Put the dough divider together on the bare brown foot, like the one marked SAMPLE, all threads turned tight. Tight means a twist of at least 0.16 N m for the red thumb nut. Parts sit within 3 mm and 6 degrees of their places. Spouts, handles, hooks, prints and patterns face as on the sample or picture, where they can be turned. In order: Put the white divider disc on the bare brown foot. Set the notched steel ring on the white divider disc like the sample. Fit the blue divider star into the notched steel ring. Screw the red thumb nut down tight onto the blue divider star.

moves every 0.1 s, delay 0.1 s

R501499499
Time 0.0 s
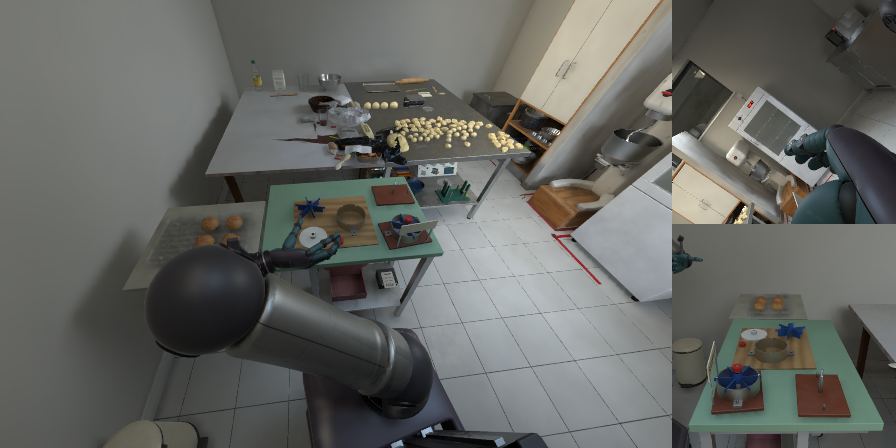C548 R489611346552494585585494448096t515488623i521606624m504606625r487607622l472604602e472551274

B501497500
B505490500
R503500500 B510480500
B515470500
B519460499
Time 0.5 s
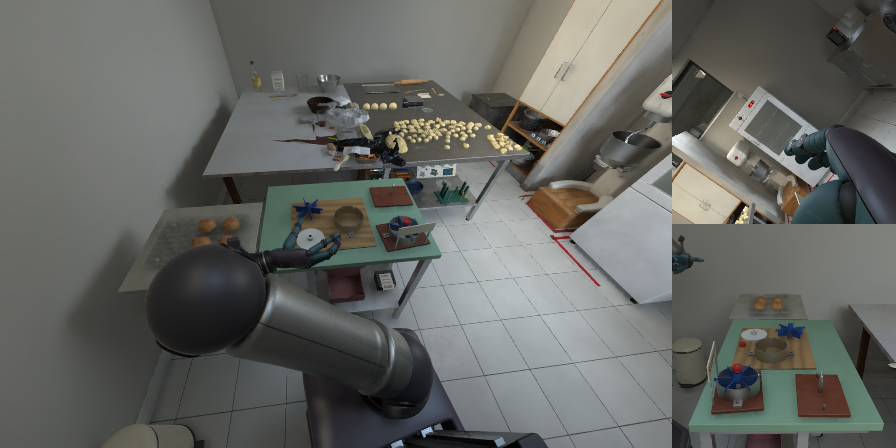C547 R489611346552494585585494448096t515488623i521606624m504606625r487607622l472604602e471551273

B523453499
B525448499
B527444500
B528441500
B529440499
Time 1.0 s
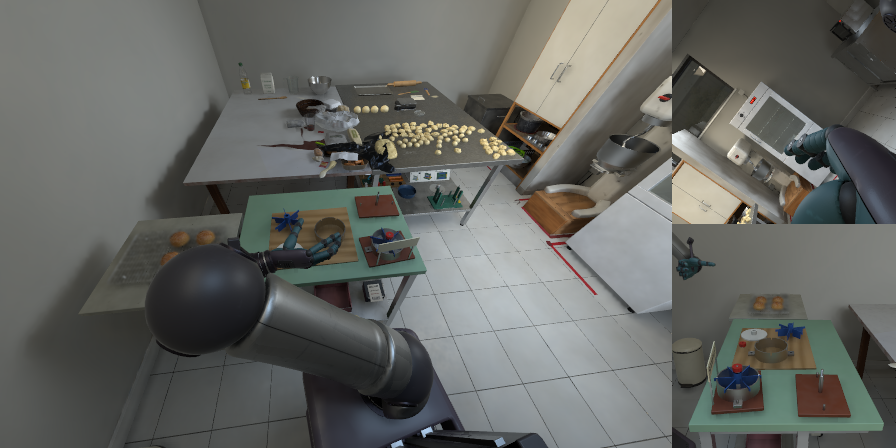C547 R489611346552494585585494448096t515488623i521606624m504606625r487607622l472604602e469551271

B528441499
B527444499
B525448500
B522454500
B519462500
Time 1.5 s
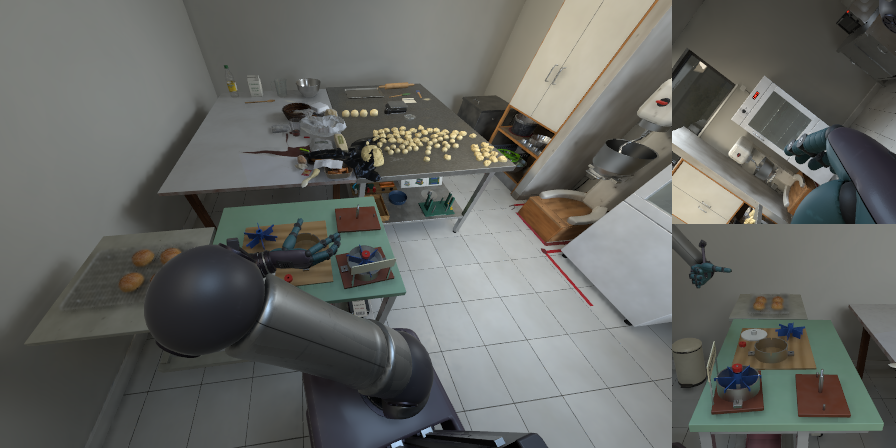C548 R488611346552494585585494448096t515488623i521606624m504606625r487607622l472604602e469551271

B515471499
B510480500
B505490500
R500499498
hold
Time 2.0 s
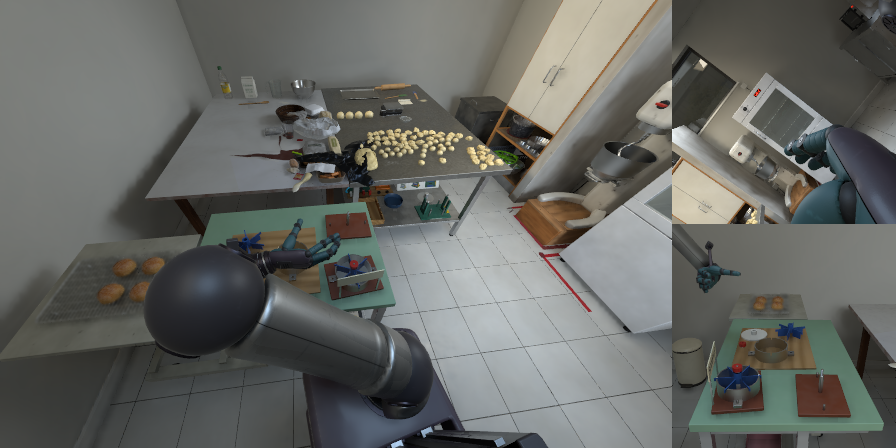C548 R488611346552494585585494448096t515488623i521606624m504606625r487607622l472604602e471551273

hold
hold
hold
hold
hold
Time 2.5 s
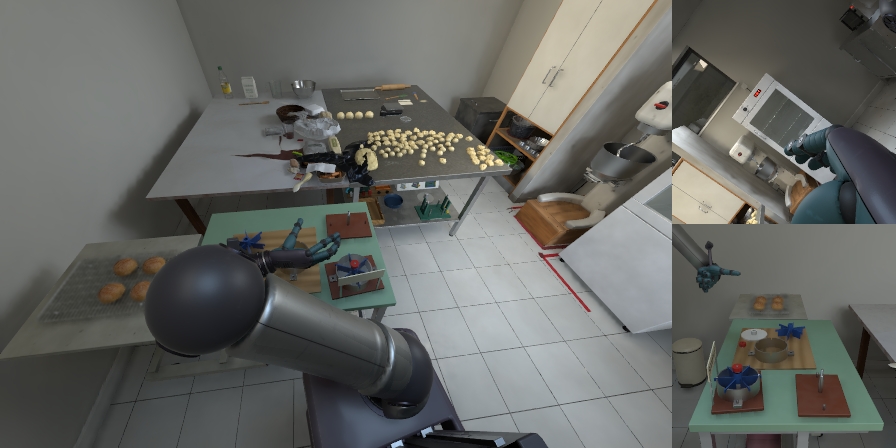C548 R489611346552494585585494448096t515488623i521606624m504606625r487607622l472604602e472551273

Rt500501500i500499500m500499500r500499500l500499500
R499501500502499502500t500512501i500488501m500488500r500488500l500491505
R496504500504498505500t500511501i500486501l500492504
R492508500507496510500t500514501i500487501m500488500r500489500
R487512500509494515500t500513500i500488500m500488500r500488500l501489503
R484514500511492519500t500512500i500489500m500488500r500488500l500487502
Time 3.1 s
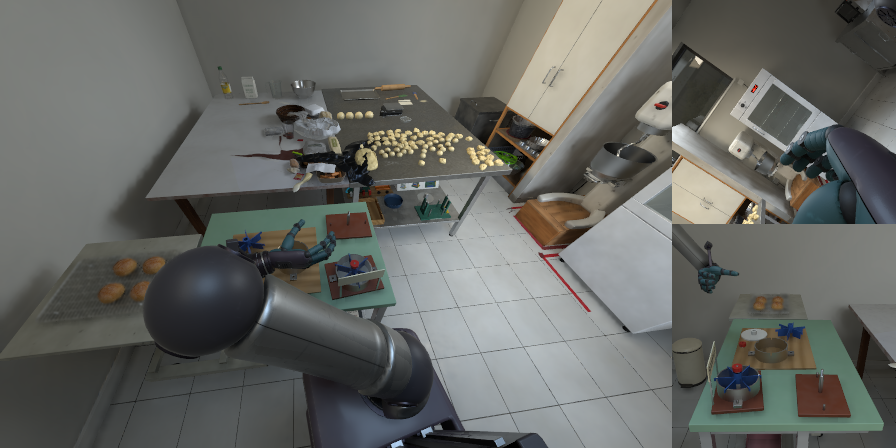C548 R487612346550493586586500449077t515500624i521591626m504594625r488595622l472594607e471551273

R482516501511492521500t500511500i500490500m500488500r500488500l500494501
R482516501511493521500t500505500i500499500m500499500r500494500l500496499
R482516501511493522500t501516498i500494499m500497499r500496500l500498499
R481516501511493523500t500501500i500497500m500498500
R481516501510494523500t501512498i500490499m500493499
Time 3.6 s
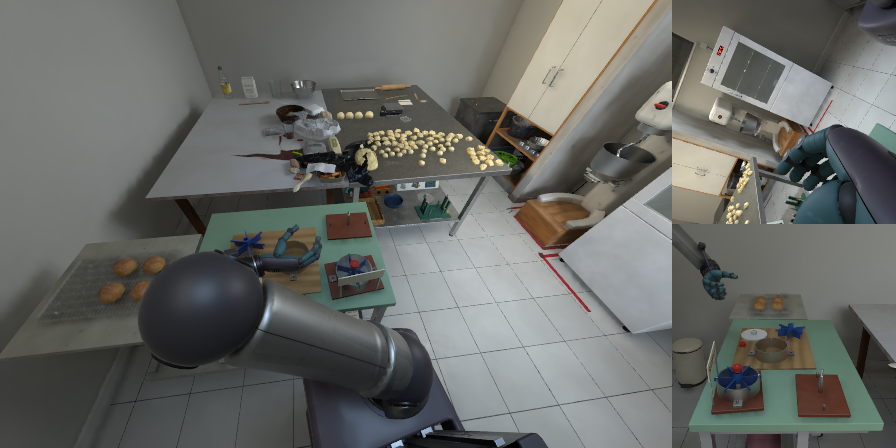C548 R480618347543492590587531461049t515516624i521580625m504582625r488580622l473582609e472551271

R481516501509494523500t499494500i500501500m500498500
R481516501508495524500t500495500
R481516501508496524500
R481515501508497524500
R481515502507498524500
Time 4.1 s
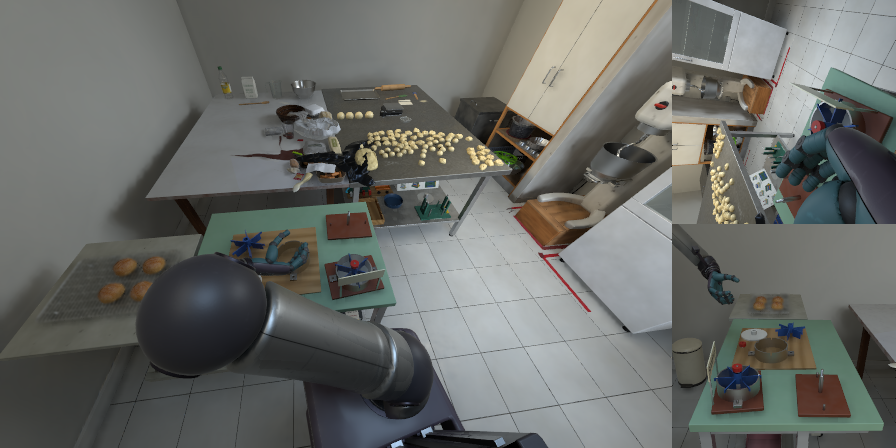C548 R471625348539494592574562473046t515516624i521577625m504578625r488579622l473581609e473549270

R481515502505499524500
R481515502502500525500e506495499
R481515502499502525500
R480514502496503524500
R481513502494505523500
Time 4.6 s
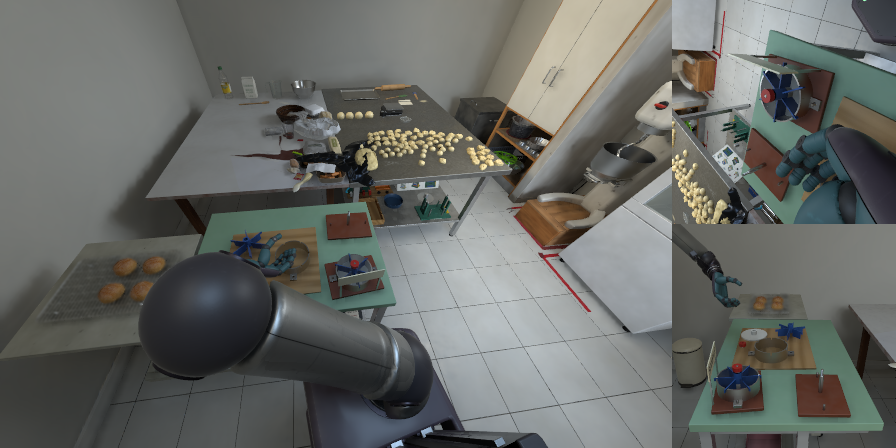C548 R463632349539501592549585478047t515515624i521578625m504578625r488579622l473581609e475548269

R481512502492505523500
R482512502493506524500
R483511502494506524500
R484511502496506524500
R484511502498506525500
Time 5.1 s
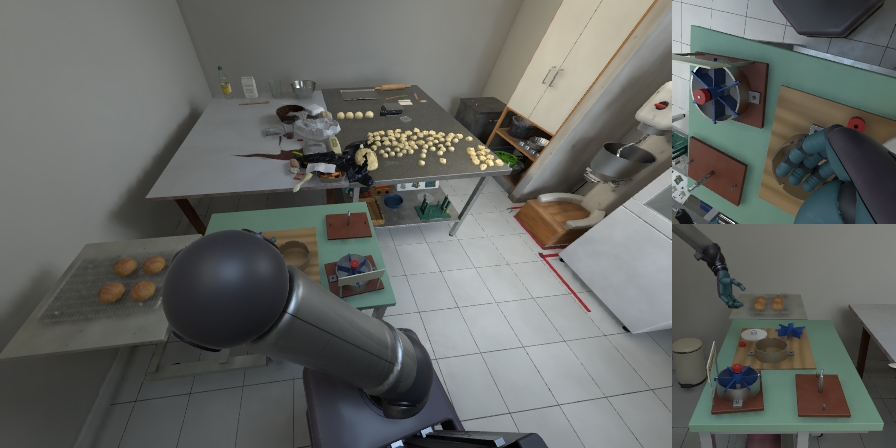C548 R455638349542523588517593467047t515515624i521578625m504578625r488579622l473581609e479545274

R484512501501507525500
R484512501503507524500
R483513501505508523500
R483514501506509522500
R482515501507509522500
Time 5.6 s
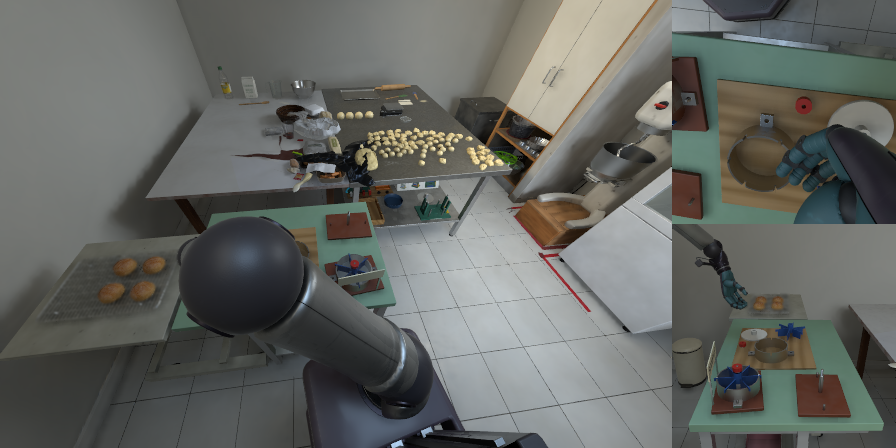C548 R448644350540536584482593469047t515515624i521578625m504578625r488579622l473581609e482543275

R482515502506510522500
R481515502504510522500e489507491
R481514502501510522500e491506496
R481514502499510522500e495504502
R482513503496510523500e499501510
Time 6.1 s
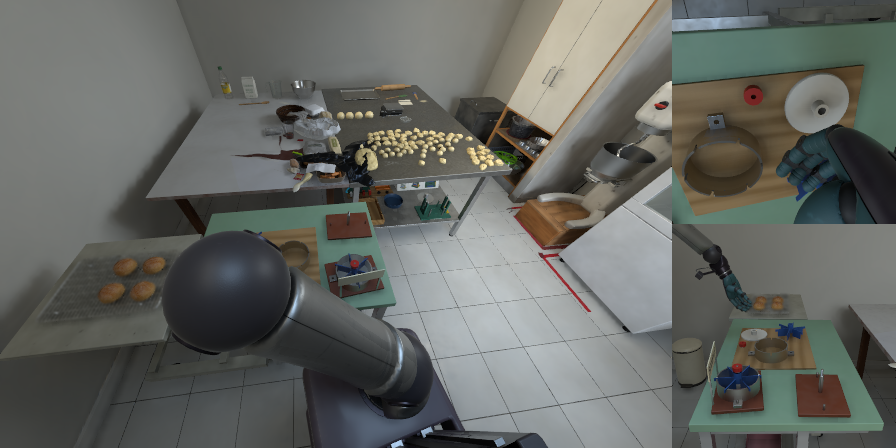C548 R440651351540543581451585480047t515515624i521578625m504578625r488579622l473581609e479545273

R483513503494510523500e502500515
R483512503492510523500e504499519
R483512503491509522500e505499523
R483512503490509522500
R483512503489510521500
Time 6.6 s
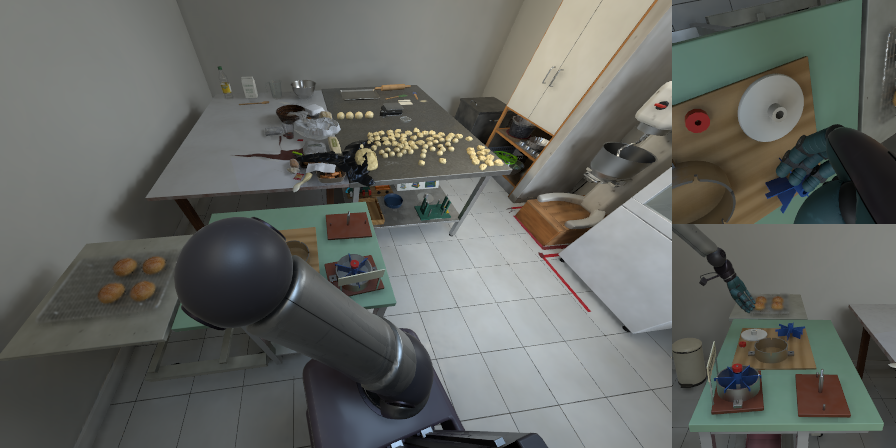C548 R432657352535561571424563483048t515515624i521578625m504578625r488579622l473581609e479545278

R484512503489510521500
R484513503488510521500
R484513504488509521500
R484513504487508521500
R484513504487508521500
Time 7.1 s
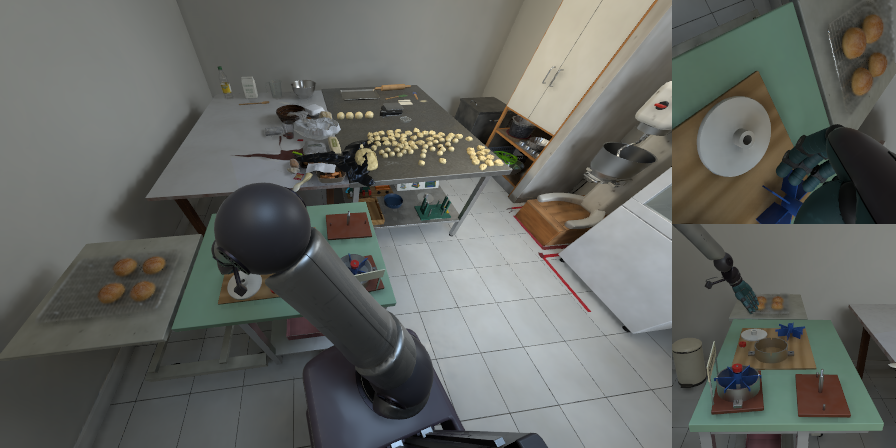C548 R424664352523580555408536486048t515515624i521578625m504578625r488579622l473581609e483546292

R485514503486507520500
R486518503487506520500
R487522503488505518500
R491523502491504514500
R495520501
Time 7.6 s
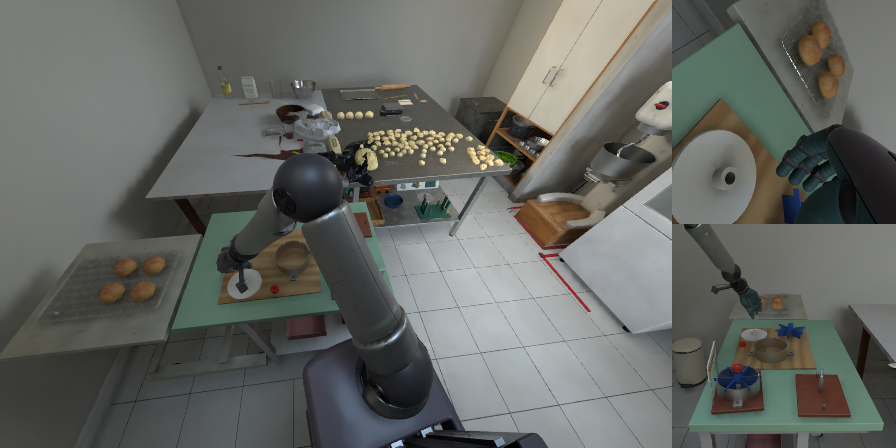C548 R417671353504592538401508492048t515515624i521578625m504578625r488579622l473581609e493552316

R498513500497501504500
R500507499
hold
hold
hold
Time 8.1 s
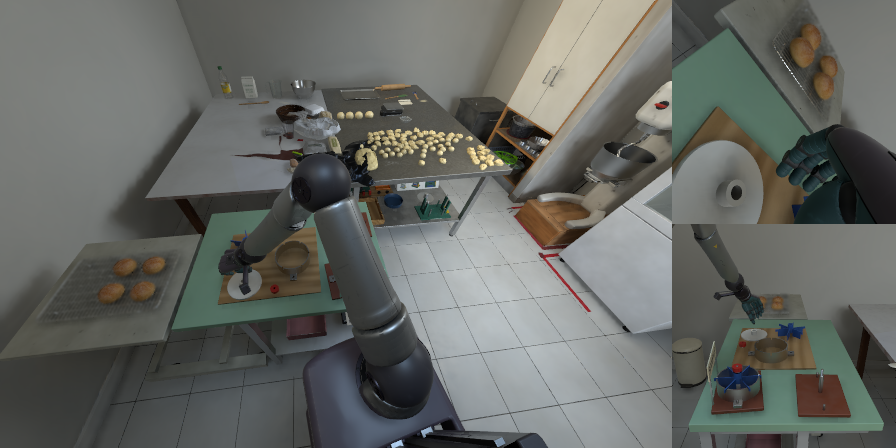C548 R415677353498594533400500494048t515515624i521578625m504578625r488579622l473581609e496557325

hold
hold
hold
R502498499
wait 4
R500503498
R499509496
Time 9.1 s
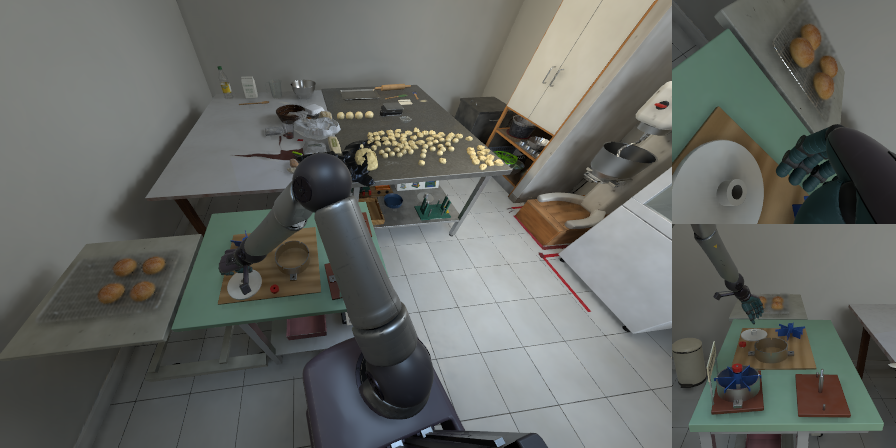C548 R415677353498594533400500493048t515515624i521578625m504578625r488579622l473581609e496557325

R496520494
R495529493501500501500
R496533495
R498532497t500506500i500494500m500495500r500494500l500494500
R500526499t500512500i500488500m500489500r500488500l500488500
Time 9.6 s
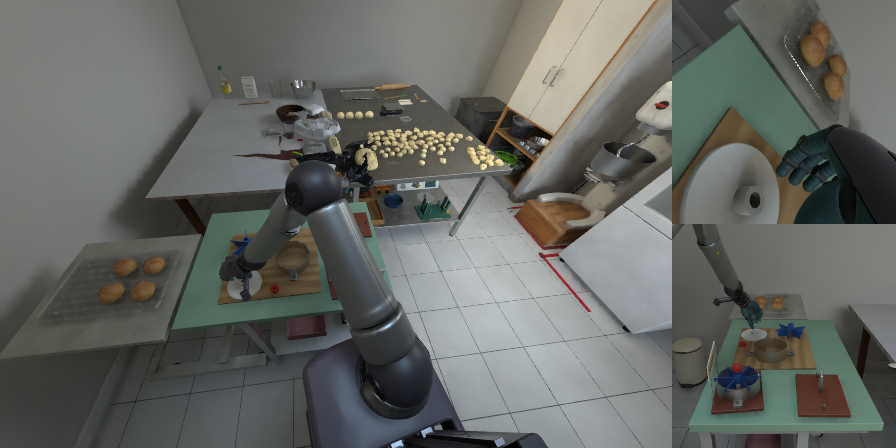C548 R413685351498594534400500493048t515515624i521578625m504578625r488579622l473581609e491563328

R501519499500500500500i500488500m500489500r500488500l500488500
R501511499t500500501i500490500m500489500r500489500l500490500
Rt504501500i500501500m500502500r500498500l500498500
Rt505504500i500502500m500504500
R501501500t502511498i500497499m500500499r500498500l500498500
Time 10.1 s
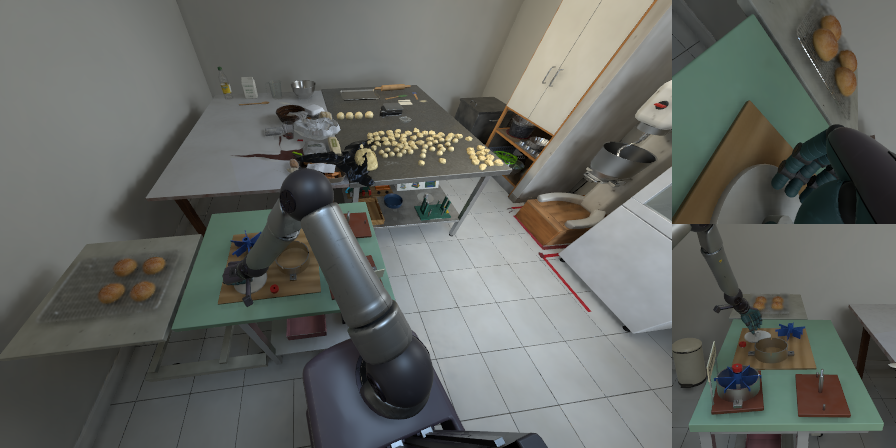C548 R413693351498594534400500494028t514522624i521564625m504566625r488564622l473566609e488568330

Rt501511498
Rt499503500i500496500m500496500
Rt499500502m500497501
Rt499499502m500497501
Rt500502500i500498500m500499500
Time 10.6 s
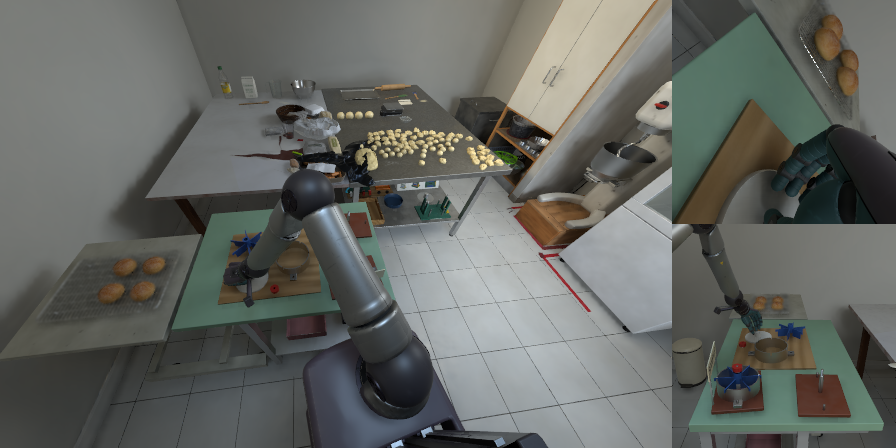C548 R413693351498594534400500493018t515531624i521562625m504565625r488563622l473564609e489569331

R501498499t501510497i500494499m500498499
R501495499t501504498i500500499m500502499r500504500l500504501
R501490499t500490501i500511501m500510501r500510500l500511501
R503484501t499479502i500519501m500514501r500510500l500515500
R506480504i500516501m500512501r500510500
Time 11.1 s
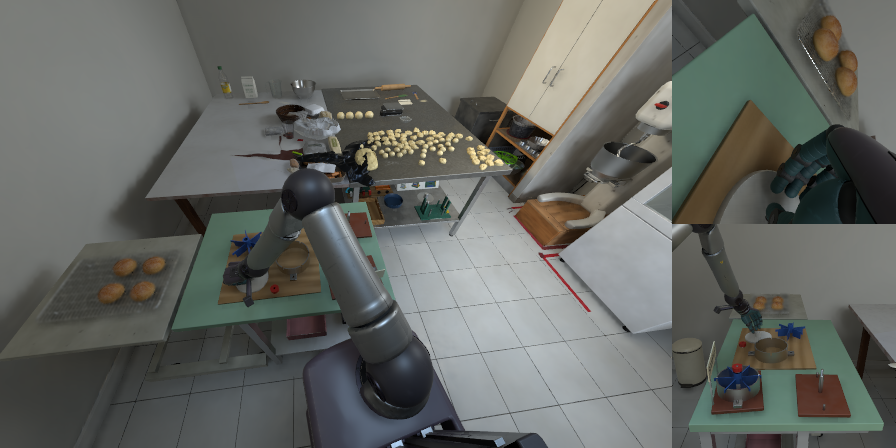C548 R413692351498594534400500493015t516534623i521562625m504566625r488567622l472569610e489568330

R511483510t500489500r500508500l500506499
R515488515
R515494516
R513497514
hold
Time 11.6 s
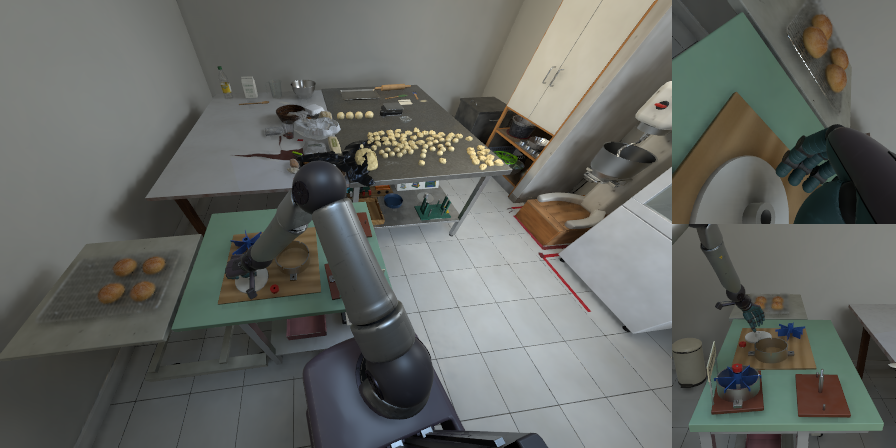C548 R417686355498594534400500493047t515515624i521578626m504578626r487578622l472580609e495564331

hold
hold
hold
R501502500
R501506500
R501511500
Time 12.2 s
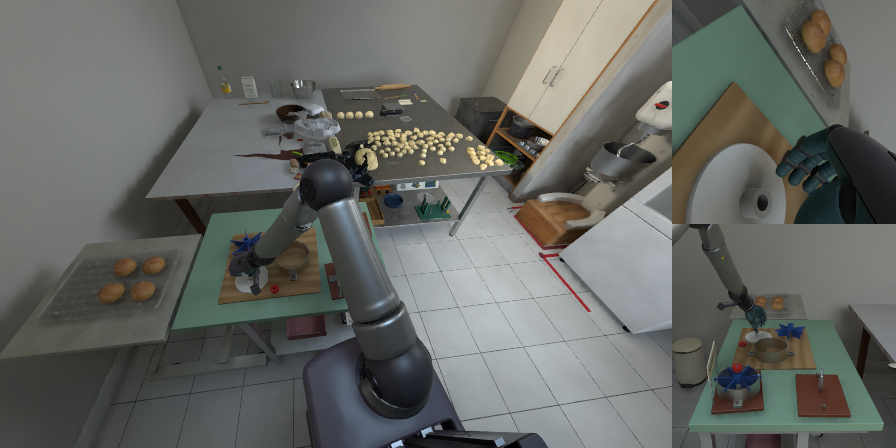C548 R418686357498594534400500493048t515515624i521578626m504578626r487579622l472580609e497565333

R501515500499500500500t500507500i500493500m500493500r500494500l500494500
R501515499t500513500i500487500m500487500r500488500l500488500
R501512499t500512500i500487500m500487500r500488500l500488500
R501507499500500500500t500511500i500493499m500494499l500490500
Rt500503500i500495499m500495499r500494500
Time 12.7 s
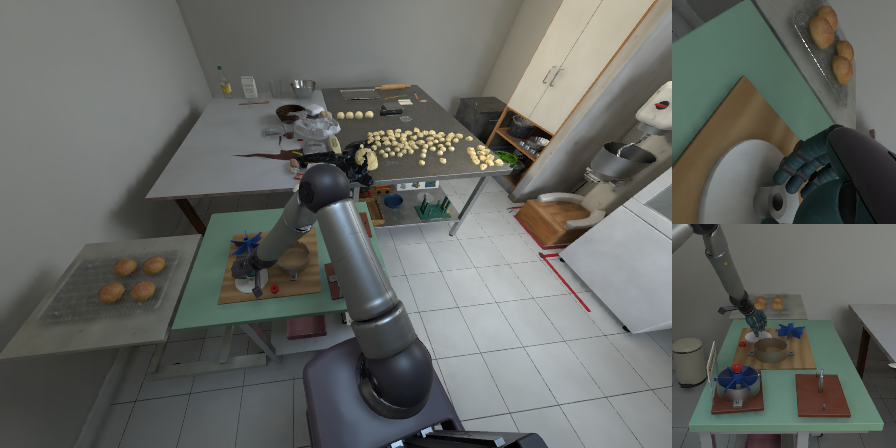C548 R418692357498594533400500493026t515526624i521567626m504567626r487568622l472570609e496569335

Rt500503499i500496499m500498499r500493500l500494500
Rt501514495i499490497m500495498
Rt503525490i499486495m500493497
Rt503528489i499484495m500493497
Rt503528489i500483494m501491497r500498500l500498500
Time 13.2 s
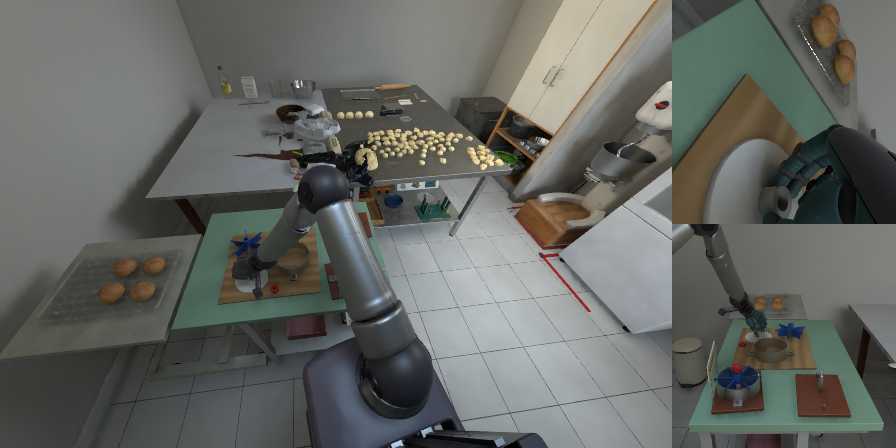C548 R418693357498594533400500493019t515529623i521564625m504564625r488560622l472562609e495570336

R502498499t503528489i499481494m501490497
R502494499
R502487500t503526490i499482494
R503475501t502524491i500484495
R506459504500501500500t502521493i500486495m500492497
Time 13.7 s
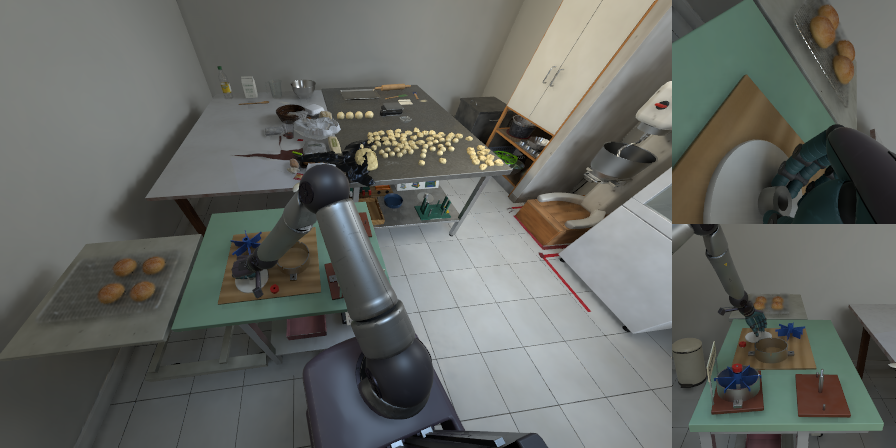C548 R419692357498594533400500493018t515530624i521563626m504564625r488558622l472560609e496569335

R514448509500503500500t502518494i499488496
R526444517500505500500t501516495m500493497
R537448525500508500500t501515496i499489497
R547458532500509500500t501514496i499490497m501494498
R553468537499511500500
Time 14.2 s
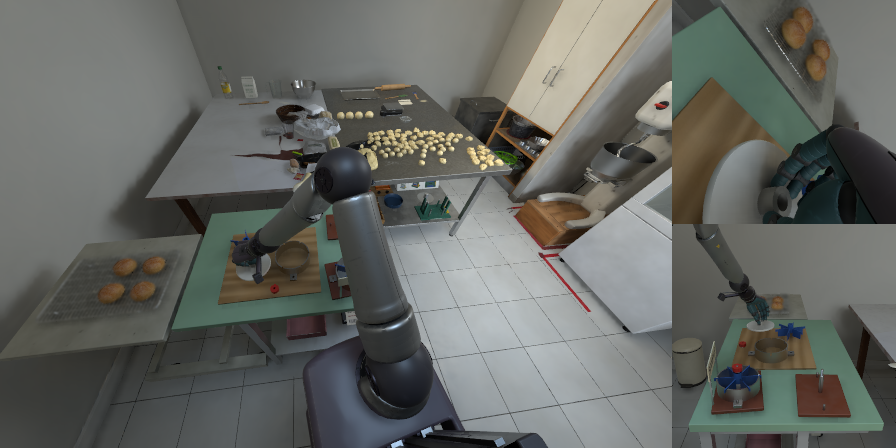C548 R425673362499594533400500498019t515529624i521563626m503564625r488558622l472560609e506556329

R557478540499511500500i499491497
R560485542499512500500
R561492543499512500500
R561496543500513500500
R561498543500513500500
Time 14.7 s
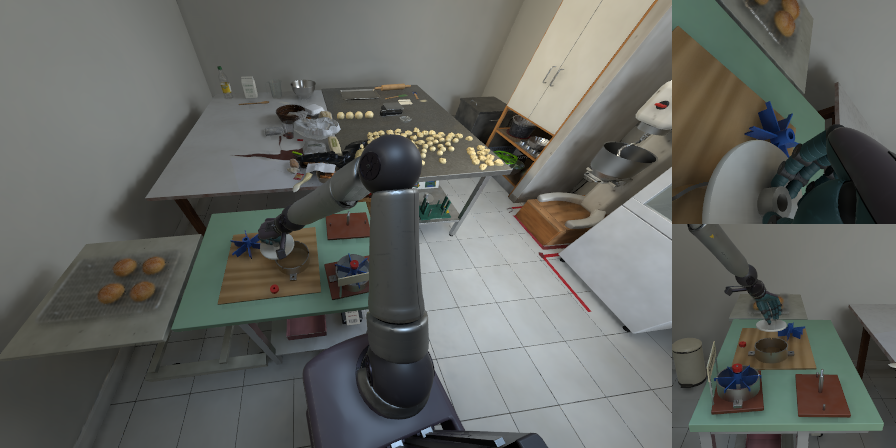C548 R447664378504595532401500514019t515529624i521563626m504564625r488558622l472560609e525551328

R561498543500512500500
R561499543499512500500
R562499543499512500500e531508504
R561499543500513500500
R561499543500513500500
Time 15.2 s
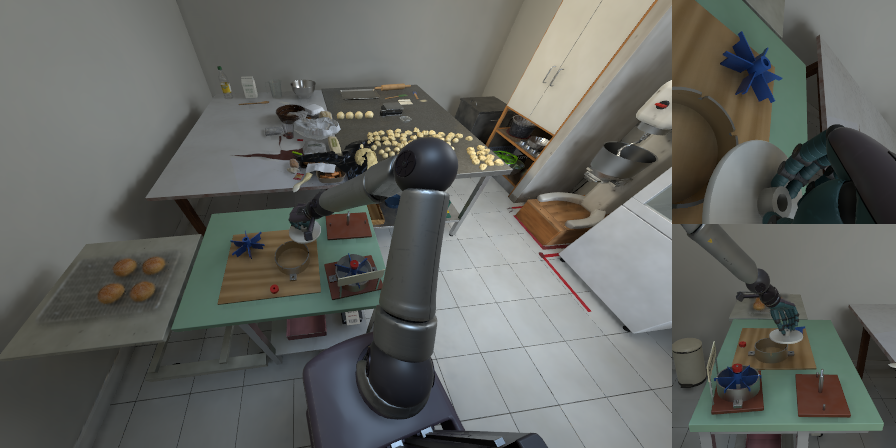C548 R472664396510595530405500531019t515529624i521563626m504564625r488558622l472560609e539553330

R561499543500513500500
R561499543500512500500
R561499543500512501500
R559500541500512501500
R556502539500512500500
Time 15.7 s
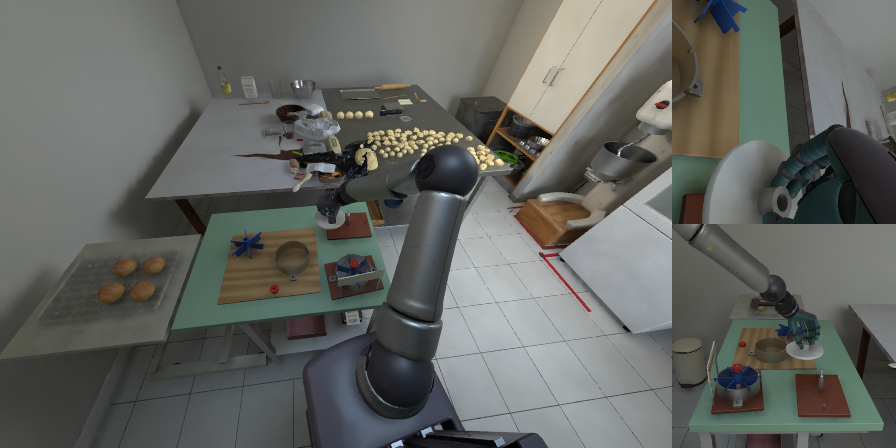C548 R496664414514595527412500547019t515529624i521563626m504564625r488558622l472560609e550557331

R546504532500510500500
R533507523500507500500
R519507513
R509504506
hold
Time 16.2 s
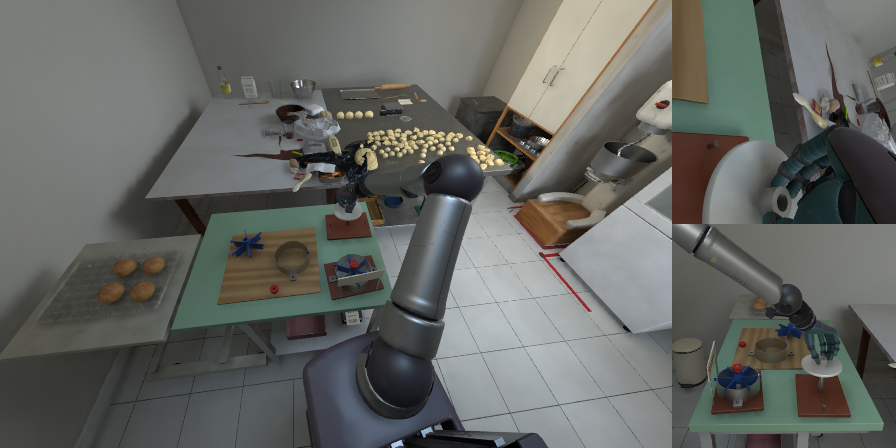C548 R513666427517596524418500558019t515529624i521563626m504564625r488558622l472560609e555563334

R501500499
hold
hold
R500499499
hold
R499498499
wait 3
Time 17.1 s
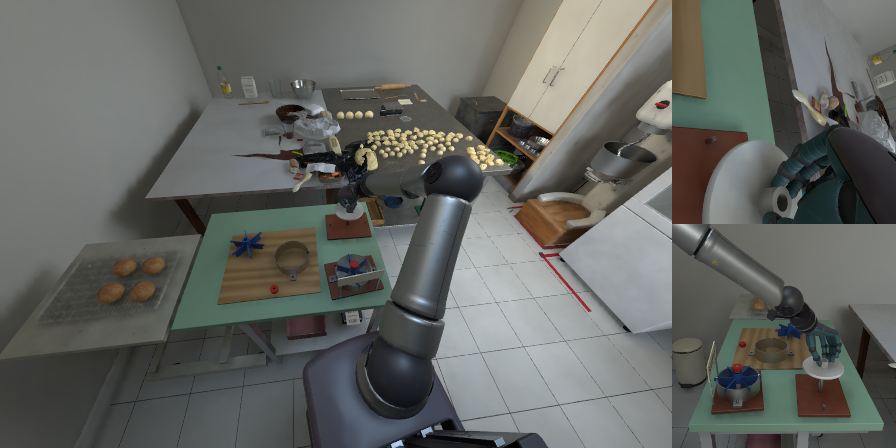C548 R514667427517595525419500558019t515529624i521563626m504564625r488558622l472560609e555564335

R499503498501500500500
R499507497502500501500
R500515497
R500520498
R500526499
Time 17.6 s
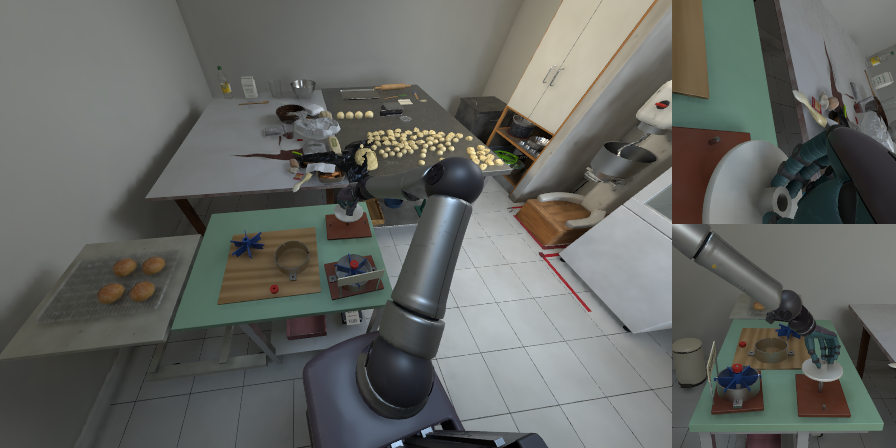C548 R514670427516595526419498558019t515529624i521563626m504564625r488558622l472560609e556565335

R500530499
R500533499
R500535499
R500533499
R500529499
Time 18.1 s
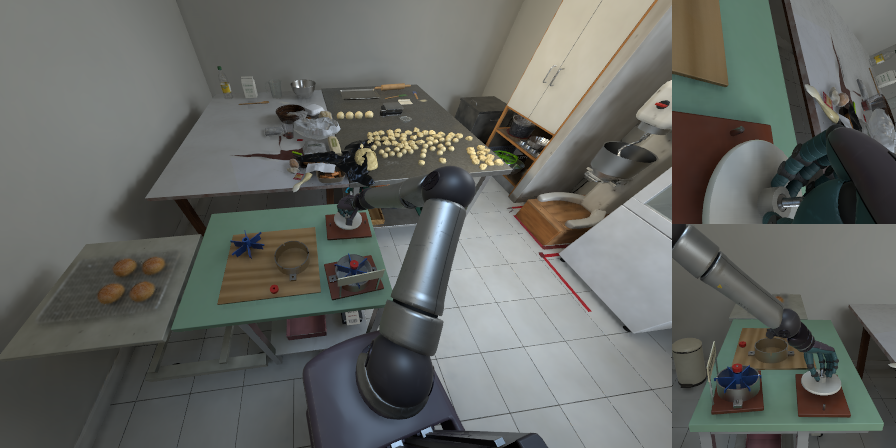C548 R514683427516595526419498558019t515529624i521563626m504564625r488558622l472560609e558573340

R500522499
R500516498
R500509498
hold
hold
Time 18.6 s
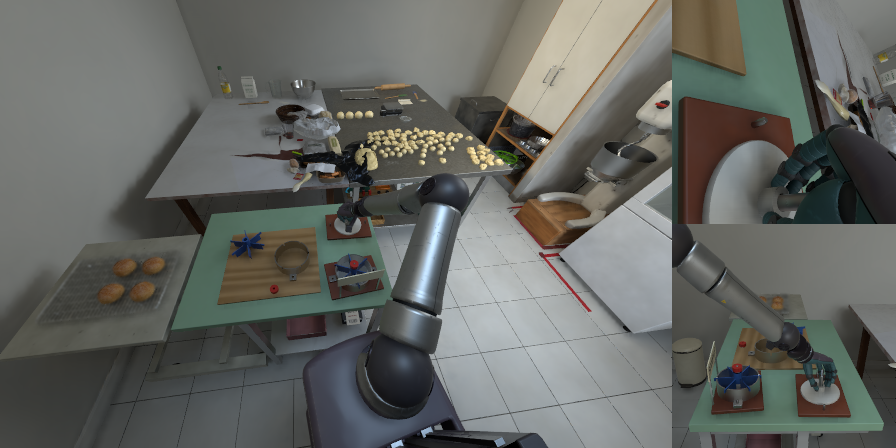C548 R514691427516595526419498558019t515529624i521563626m504564625r488558622l472560609e560580343

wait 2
R500499499t501511497i500493498m500495498
R500497499t500504499i500497499m500498499
R500492499t500499500i500501500m500501500r500501500l500501500
R500484499t500497500i500503500m500503500r500504500l500504500
R500468499t500495500i500505500m500505500r500506500l500506500
R499454498500501500500t500499500i500503500m500502500r500508500l500508500
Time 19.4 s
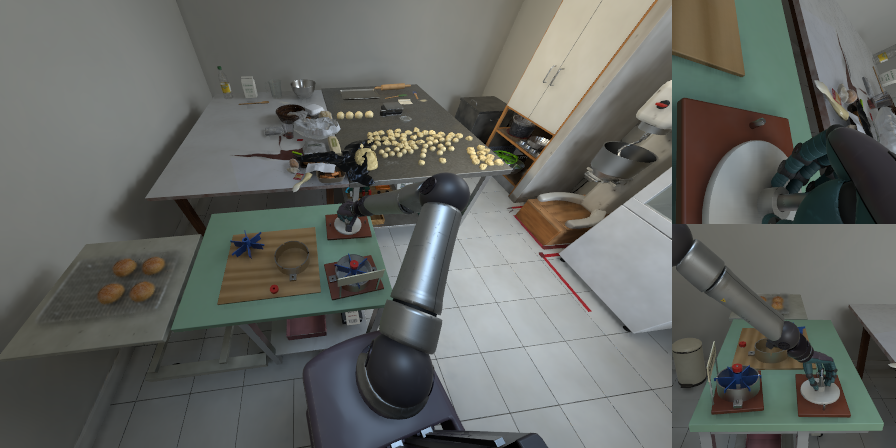C548 R514689427516595526419498558023t515527624i521565626m504565626r488559622l472561609e559579343

R494447494500504501500t500501500i500501500r500506500l500506500
R487448489500508502500i500499500
R478459483499514504500
R470472477500518505500
R465486473500522506500
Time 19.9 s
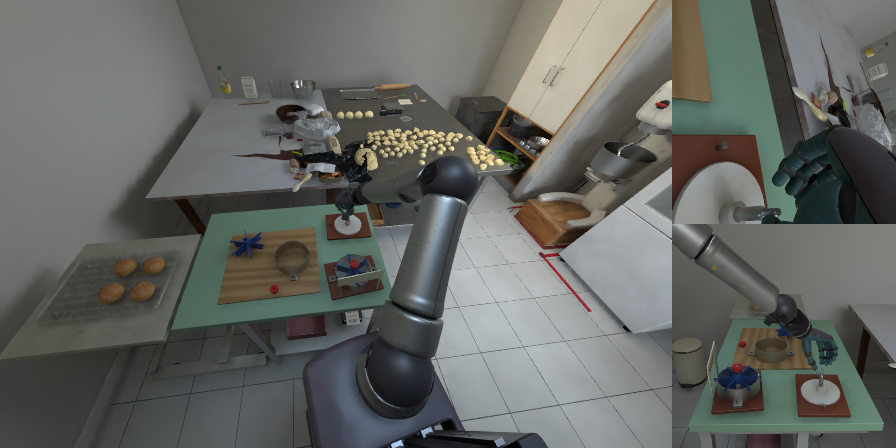C548 R510671424516596525423496564026t515526624i521567626m504567626r487567622l472569609e552563335

R463495470501524506500
R463500469501524507500
R463502469502524506500e425484482
R463503469503525506500
R463503469503525506500
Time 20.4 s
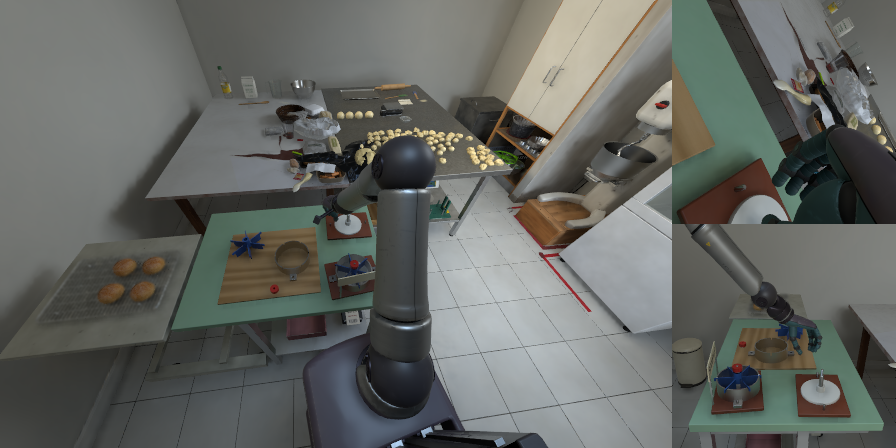C548 R496668413514597520448490585025t515526624i521567626m504567626r487567622l472569609e526551329

R463503469504525506500
R463503469504524506500
R462504469504524505500
R462504468504524505500
R461504468505525505500e448510469
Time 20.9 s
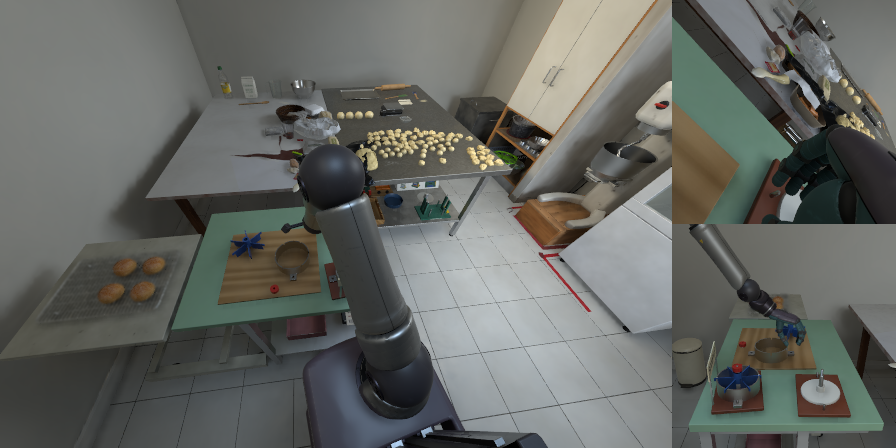C548 R480670401513597520481482597025t515526624i521567626m504567626r487567622l472569609e497550318

R461504467505525504500
R462505467505525504500
R462506466505525504500
R462506466506525503500
R461506466506524503500
